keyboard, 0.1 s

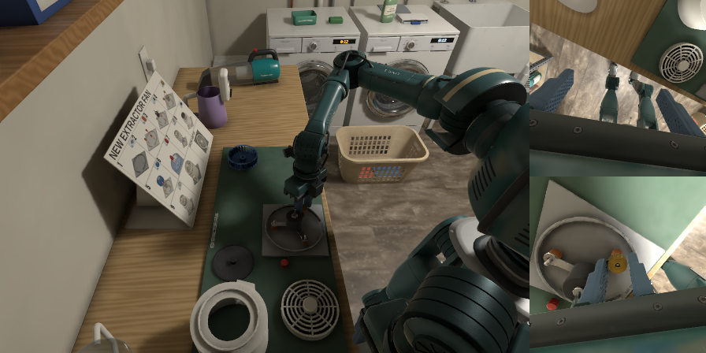R 95 656 553, 0 100 0, 74 0 68, 28. L 138 448 90, 0 100 0, -25 0 97, 110. Base. Camera 709, -1 70 71, 100 2 0

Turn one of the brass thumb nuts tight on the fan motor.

R> q13
